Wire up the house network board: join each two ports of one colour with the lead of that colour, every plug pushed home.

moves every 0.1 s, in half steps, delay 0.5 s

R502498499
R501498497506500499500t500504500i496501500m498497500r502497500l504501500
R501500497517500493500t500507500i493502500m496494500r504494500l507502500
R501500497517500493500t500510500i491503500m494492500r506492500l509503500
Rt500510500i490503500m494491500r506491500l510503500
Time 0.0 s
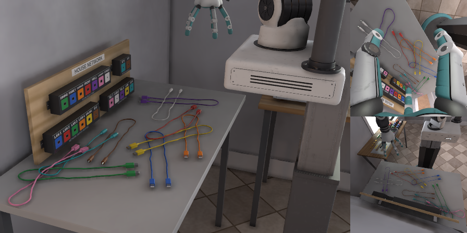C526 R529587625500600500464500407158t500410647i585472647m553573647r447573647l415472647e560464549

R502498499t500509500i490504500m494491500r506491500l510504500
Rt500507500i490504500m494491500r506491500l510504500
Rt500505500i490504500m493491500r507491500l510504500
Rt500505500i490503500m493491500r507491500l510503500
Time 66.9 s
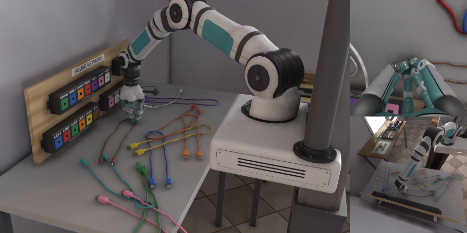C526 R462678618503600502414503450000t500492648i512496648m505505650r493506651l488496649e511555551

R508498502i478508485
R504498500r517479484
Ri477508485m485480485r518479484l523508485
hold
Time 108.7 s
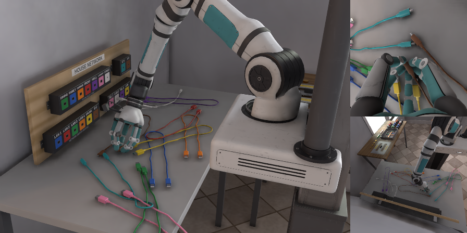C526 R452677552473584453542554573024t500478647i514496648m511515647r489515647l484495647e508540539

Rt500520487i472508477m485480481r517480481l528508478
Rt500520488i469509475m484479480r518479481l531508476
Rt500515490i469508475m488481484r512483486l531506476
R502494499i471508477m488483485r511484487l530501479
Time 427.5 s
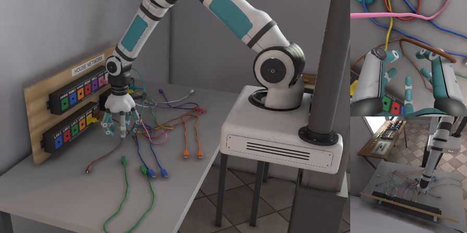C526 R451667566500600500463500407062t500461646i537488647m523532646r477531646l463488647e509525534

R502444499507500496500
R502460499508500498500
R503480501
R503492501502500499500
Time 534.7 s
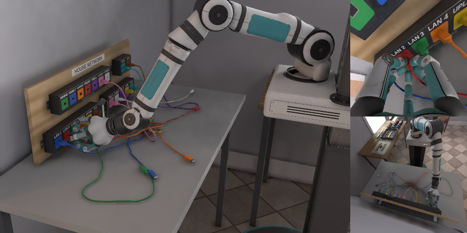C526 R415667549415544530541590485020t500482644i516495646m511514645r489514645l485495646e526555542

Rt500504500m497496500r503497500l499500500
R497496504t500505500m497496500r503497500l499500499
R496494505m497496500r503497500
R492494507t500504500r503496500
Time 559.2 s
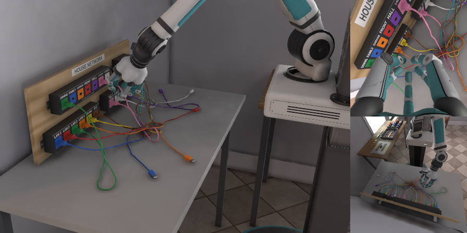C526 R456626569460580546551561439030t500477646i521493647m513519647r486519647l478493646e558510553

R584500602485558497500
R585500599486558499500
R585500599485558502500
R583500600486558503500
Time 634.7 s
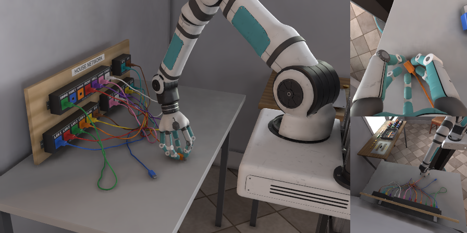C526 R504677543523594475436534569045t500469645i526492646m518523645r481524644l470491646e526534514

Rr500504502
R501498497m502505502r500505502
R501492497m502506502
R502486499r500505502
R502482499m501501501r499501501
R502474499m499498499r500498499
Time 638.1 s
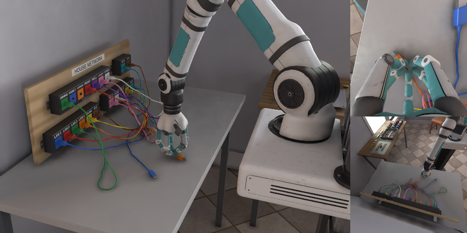C526 R498677544505600496427507568025t500479645i520494646m512516646r488517646l482495645e528526508

R504470500495500496500r499500500l500499500
R506476503493500492500l502500499
R508482507491500491500l502501499
R510482506491500491500
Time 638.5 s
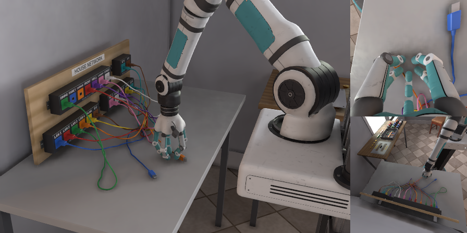C526 R496676542505600496427507568030t500476647i522493647m513518646r487518647l477493647e527525507

R509484504492500490500
R509484504493500492500
R505490502495500496500
R503496501
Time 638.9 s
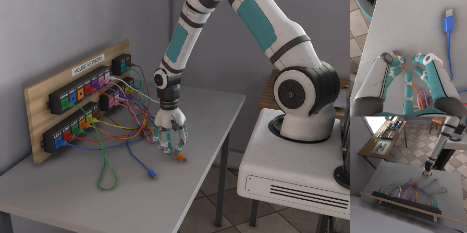C526 R497671542510599491427513567029t500477646i522492647m513518646r487518647l477492647e529524506

hold
hold
R520512498500510500500
R536526498500516500500
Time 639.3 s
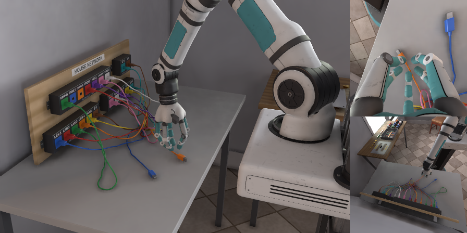C526 R499668543515598486428520566029t500477646i522492647m513518646r486518647l478493647e529524507

R534530499501512502500
R522526499504504503500
R512522498504500503500
R507520496504500503500
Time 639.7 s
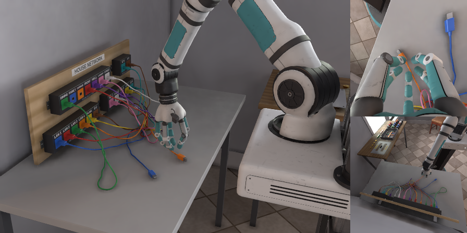C526 R500669543515598486430521568029t500477646i522492647m513518646r486518647l478493647e529524507

R503512496
R501504497
R496502497
R494500494
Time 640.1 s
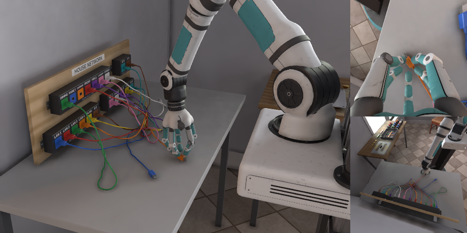C526 R505675543513598486433519572029t500477646i522492647m513518646r486518647l478493647e530526510

R492500490
R492500490
R491502491
R493504492t500501501
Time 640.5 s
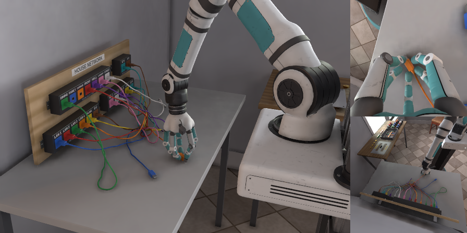C526 R506677543512598487433518572030t500477646i522492647m513518646r486518647l478493647e530527511

R493506492
R494506494
R497506495r501499499
Rt500502499r502499499
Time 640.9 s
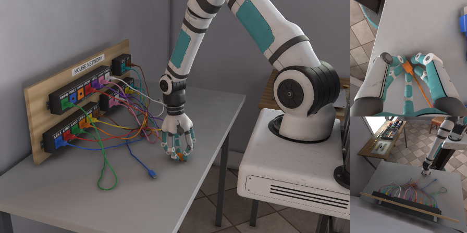C526 R504677541512598487433518572030t500476646i522492647m513518646r486519647l478493647e529527510

hold
hold
R502494499t500502499m501500500r502500500
R502486499498498501500
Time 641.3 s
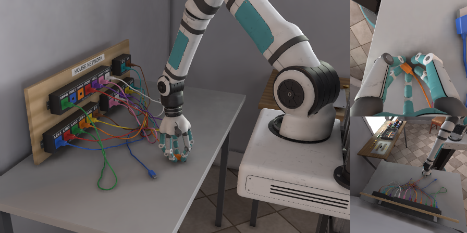C526 R502678540512598487433517573031t500476648i522492647m513518646r485519647l478493647e528528509

R501480502497492499500t500502499r502499500
R501478506495486496500r502498500
R500478509494484494500t500501499
R502480508497484495500r501497499
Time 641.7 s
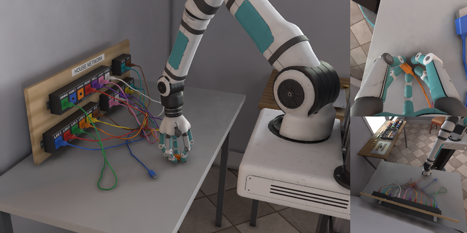C526 R502678540512598487433517573030t500477647i522492647m513518646r486520647l478493647e528527509

R503486505498490497500t500501499
Rr500497498
Rr500497498
hold
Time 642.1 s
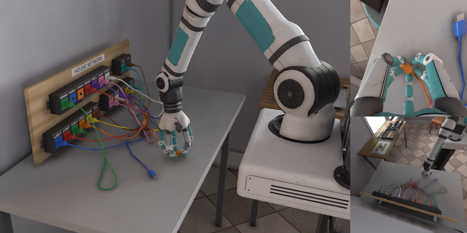C526 R502674541515598486428521566030t500477647i522492647m514518646r487520647l478493647e528526508

Rr500497499
hold
R502500499
R500510500
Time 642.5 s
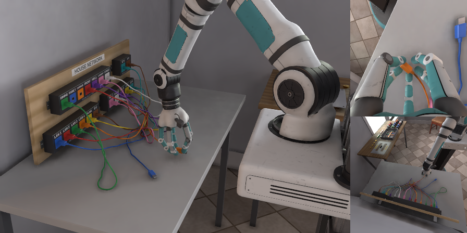C526 R502672542518597485425523562030t500477646i522492647m514518646r487519647l478493647e528526508

R500520500
R502524499
R502522499r501499500
R502514499
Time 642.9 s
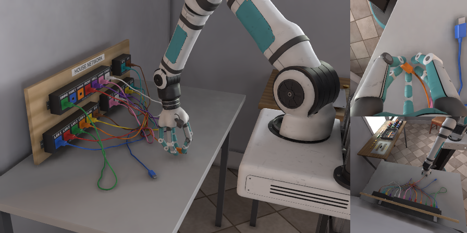C526 R503672542518597485425523563029t500477646i522492647m514518646r486518646l478493647e528526508

R502506499r501500500
R502502499t500500501
Rr500501500
Rm500501501
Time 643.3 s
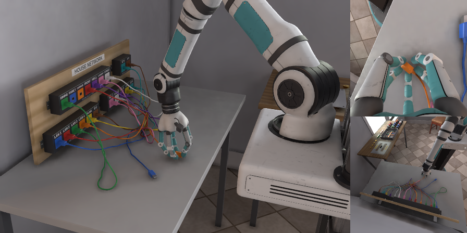C526 R502677542518597485425523562029t500478646i522492647m514518646r487517646l478493647e527529510

hold
Rt500498500i501500500m500503501r499503501l499499500
Rt500495499i504499500m503506501r498506501l497499500
Rt500494499m503507501r497507501
Rt500497500r497507501
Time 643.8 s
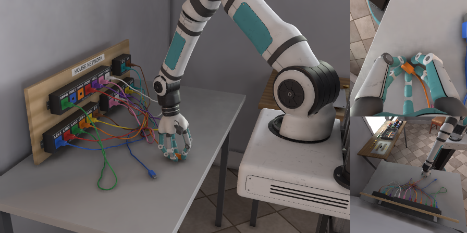C526 R502678542517597485425523563028t500477647i522492647m514518646r487517646l478493647e526530511

Ri501500500m503507502r496507501
Rm503506502
R500500500m504506502r497506502
R500494500m504506503
R500486500500498500500r497504503
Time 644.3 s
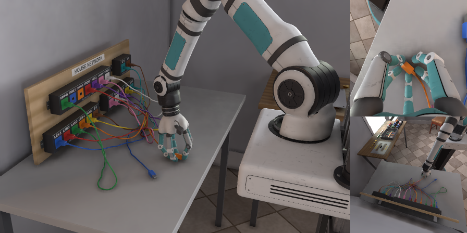C526 R503678542518597485425523563035t500472646i525492646m514520645r486520646l475492647e526530511

R501480502500490500500r498502502
R500478504500480500500m499498500r501497500
R498480505500476500500m498496499r502496499
R498480505500478500500
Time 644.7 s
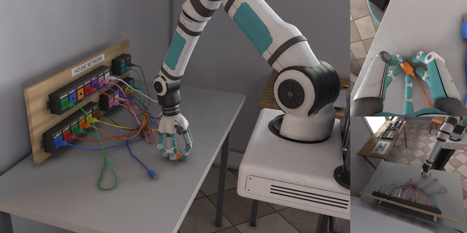C526 R502677542518597486425523563041t500473647i526492647m516523646r484524646l475492647e526530510

R499486503500486500500m498497499
hold
hold
R504504503500516500500t500502500i499500500m498497499r502498499l502500500
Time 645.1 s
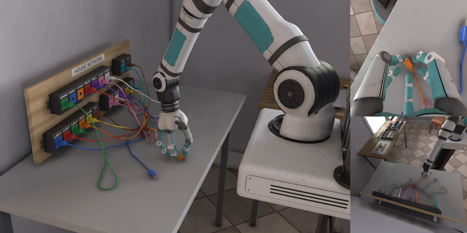C526 R502674543519597488418523553042t500473647i526492647m518525648r483524648l475492647e527527509

R505510504501530502500t500501500m499498499r501498499
R506516503501524502500t500508497i490503496m493491495r507491495l510503495
R506518499t500502500i499500500m499499500r501499500l502501500
R505516497t500502500i499501500m499499500r501499500l502501500
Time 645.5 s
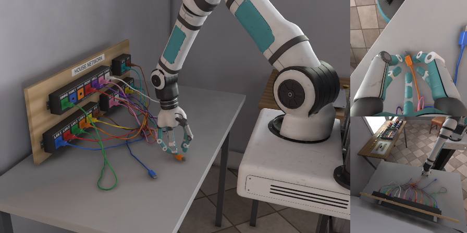C526 R502672544520597489415523548039t500473647i526492647m516522647r484523647l475492647e527526508

R504514495t500509496i488504494m493490494r507490495l512504494
R503510498t500500501i501500501m501501501r499501501l499500501
R502506499t500504499i496501499m498497499r502497499l504501499
R500504500500500500500t500497502i506498504m504505503r496505504l492497504
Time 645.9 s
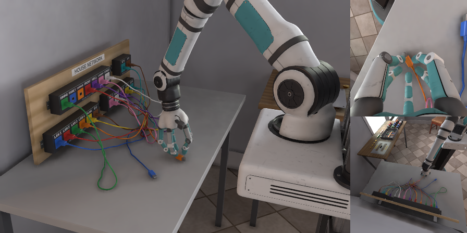C526 R503675544518597486423522560026t500478645i520493645m512516644r488517644l481494644e527528510

Rt500496502l495498502
R502506499r498503502
Rt500496503m501501501
Rt500497502
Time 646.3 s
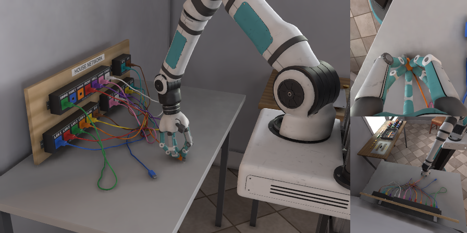C526 R503677544518597486423522560023t500480645i518494644m511516645r489516645l483495645e527530511

Rt500497502
hold
hold
R503504498
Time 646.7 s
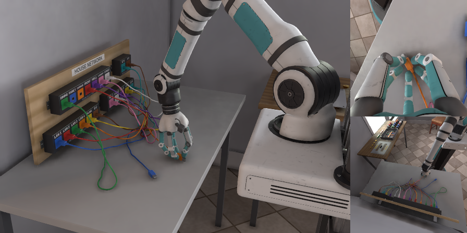C526 R503677544518597486423523560030t500477646i521493647m514519647r487518647l479493646e527530511

R505504497
R506504494
R508504493
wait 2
Rt500495502
hold
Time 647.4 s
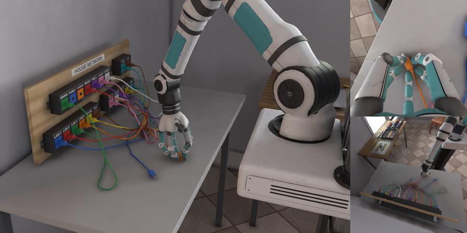C526 R503677544518597486423523560030t500477647i521493647m514519647r487519647l478493646e527530511

hold
R501502497495500496500t500502501i497501500m497497500r502496500l503501500
R498500501493500492500t500502500i495502500m497496500r503495500l504502500
R498500501496500493500t500502499m497495500l505502500
R500500500497500495500i495502500m499499499r501499499l505502500
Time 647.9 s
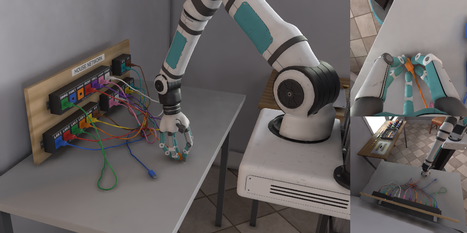C526 R503677543518597486423523560029t500478646i521493647m514519647r487519647l478493646e527529511

R500500500496502497500i495502500l505501500
R498500501496504497500i495501500m500501499l505501500
R498500501494504494500i494502500l505502500
R498498501492504490500i499500499l505502500
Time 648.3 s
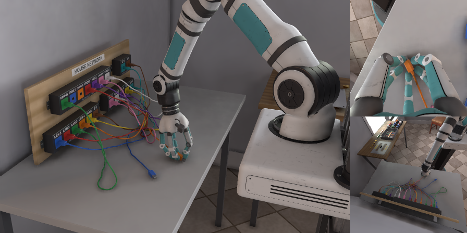C526 R503677543522596483424528559027t500476648i519494647m512517647r488516647l481494647e526532512

R498498501491504489500l505502499
R498498501492504490500t500505498i493502496m497496498r504496498l506502496
R498500501493502492500t500509496i486504493m493491495r507491495l511503493
Rt500510495i484505491m492489493r508489493l513504491
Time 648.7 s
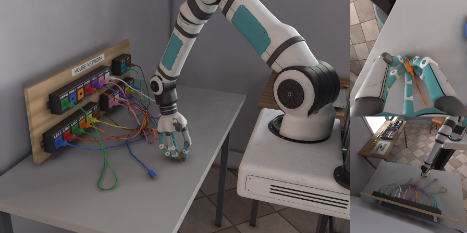C526 R503678543524595480426532560027t500476647i514496647m512516646r488516647l486495647e525534513

R502498499499500498500t500506497i487504493m494492495r506492495l510503493
Rt500502499l511504493
Rm494494496
hold
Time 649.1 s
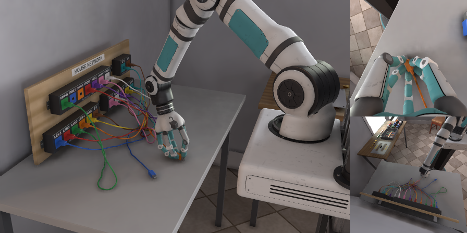C526 R502677544531591473431541560025t500478646i514496647m512516646r489515646l488497647e523538515

Rt500505498i484506490m492491494r509491493l514505491
Rt500512494i474509482m486483487r515483486l524508483
R502496499t500519488i466511472m480476478r520476477l532511473
R502494499
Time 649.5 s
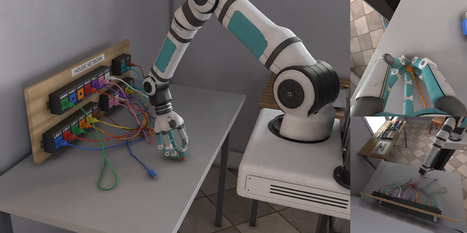C526 R502677544532591472431542559020t500482644i513496647m511514645r489513645l488496646e522539515

R502492499i467511472l531510473
R502488499501500502500t500515490i466509472m479483482r520482481l532507474
R502482499502500503500i466509471m478484481r521482481l532506473
R500474500505500504500
R498470501506500506500
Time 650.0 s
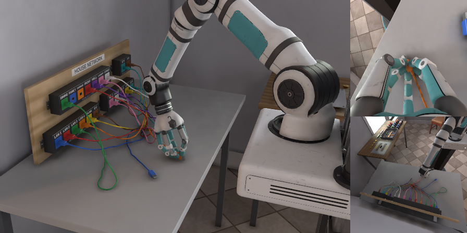C526 R502677544532591473431542559013t500485643i512498646m512508643r489509643l489499646e522538515

R498474501506500506500i466508471m477485481r522483481l532505473
R499480503
R500488500501500502500
R500494500m476486481r523484481l533504473
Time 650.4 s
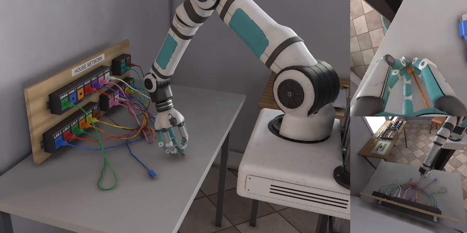C526 R502673544530592474430540560013t500485643i512498646m512508643r489509643l489498645e524535513

hold
Ri465507471m475487482
Ri465507470m474487481r524485481l533503472
hold
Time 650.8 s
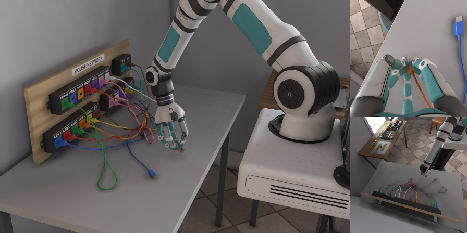C526 R502669544527593477429536561013t500485643i512498646m512509643r489509643l489498645e526531511

R501498497500502500500
R500490496503510501500i465506470m473488482r525486482l534502473
R494480494508520502500
R489470492512532505500m472489481
R483462491516542507500
R479458491517548509500i464505469r526487481l534501472
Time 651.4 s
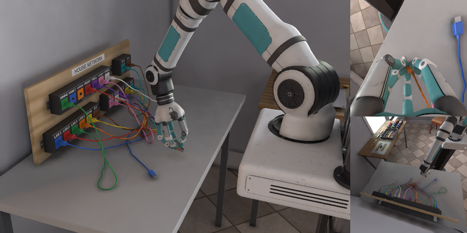C526 R501669544527593476430536561013t500485643i512497646m512509643r489509643l489498645e526531511

R475456491517550511500
R472456495518552515500m471490481r527487481l534500472
R469456497517554518500
R464456497516556521500
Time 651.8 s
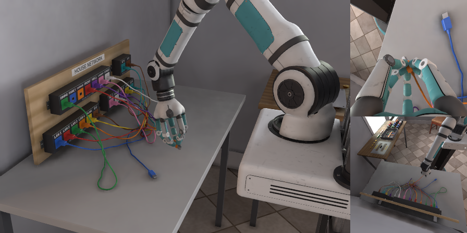C526 R499664543519596479445528578013t500485643i511497646m512509644r489509644l489498645e529524507

R458454498518558524500m470491481r528488481l535500472
R453454501518560529500
R449454503517560531500i463504469m469491481r529489481l535499472
R446456505517558534500
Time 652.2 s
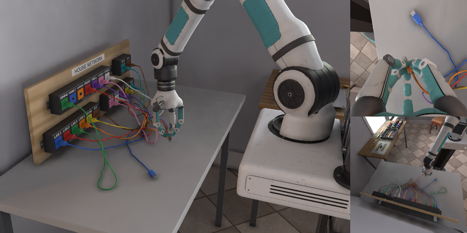C526 R492654542502599488478512597013t500485643i511497646m512509644r489509644l489498645e535515499

R442460507516554537500t500517489i462505466m467490478r530487479l537499469
R445466512515548535500t500520486i459506460m466487473r532484474l540500464
R447470516517542534500t500522483i456507455m464483469r534481470l542501459
R446476518520536532500t500524482i455508453m463482467r534480468l543502458
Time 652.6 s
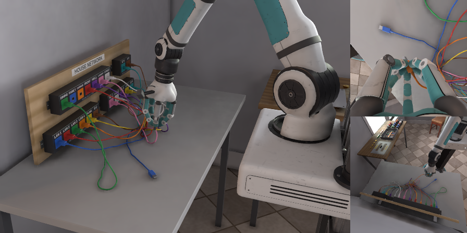C526 R481645543480598506522499598013t500485643i511497646m512509644r489509644l489498645e540507490

R445478521522532531500i456507454m463483467l543501458
R442480523524530530500r535481468
R443482525528526530500
R446484526530524529500
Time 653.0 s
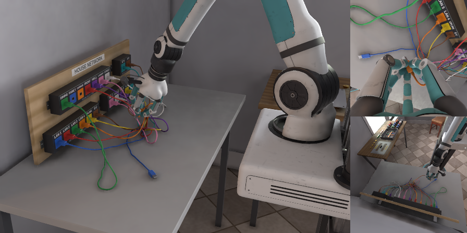C526 R467637546461588528556499583013t500485643i511497646m512509644r489509644l490497645e541505484

R448488526531522526500
R451492527531520522500i455507453m462484467r536482467l543500457
R456496527531516519500
R461500529532512517500
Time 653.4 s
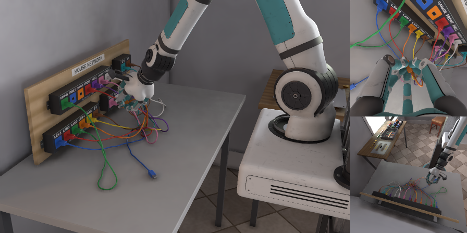C526 R455633552452571552574500567013t500485643i511497646m512509643r489509644l490497645e535507484

R466506530534510516500i455506453r537483468
R472510532533512514500
R474514531530512513500
R473514529529510511500
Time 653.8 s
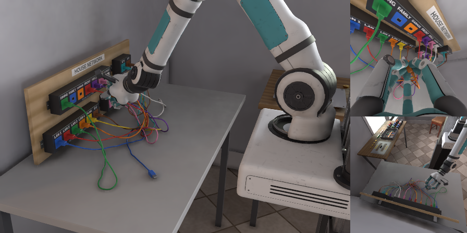C526 R443630559451548573583500556013t500485643i511497646m512509643r489509643l490497645e523515485

R475516525526508510500
R477516520522504511500
R476514514517502509500i455506452l543499457
R478512510513502507500
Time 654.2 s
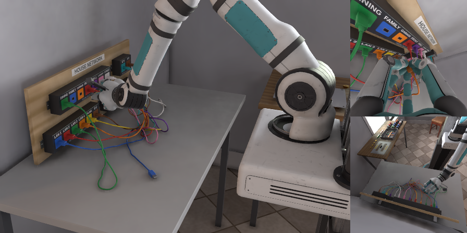C526 R436632566454524586588497548013t500485643i511497646m512508643r489509643l490497645e510528489

R483510507510502506500
R489508504
R492504502503500501500
R498500501i454505451l543498457
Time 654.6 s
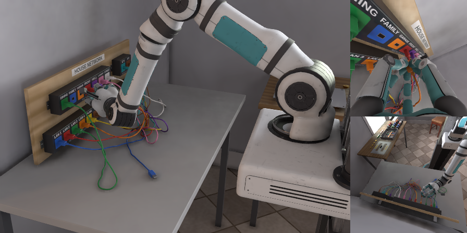C526 R430635571457507590590496543013t500485643i511497646m512508643r489509643l490497645e502542492

hold
R503498501
hold
hold
